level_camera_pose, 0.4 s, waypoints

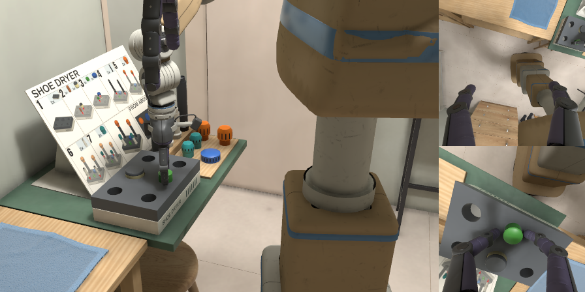R -129 579 1000, 0 100 0, 7 0 -100, 41, tips 0 -29 145, 0 29 146. L -65 164 551, 0 100 0, 6 0 100, 126, tips 0 75 146, 0 -74 147. Base. Camera 666, 0 45 89, 100 1 0
R468645500500600500507500400041t500500500i500500500 L484541388500600500506500600126t500500500i500500500 B500500500

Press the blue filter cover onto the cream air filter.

R468641500500600500507500400066t500487501i500512501
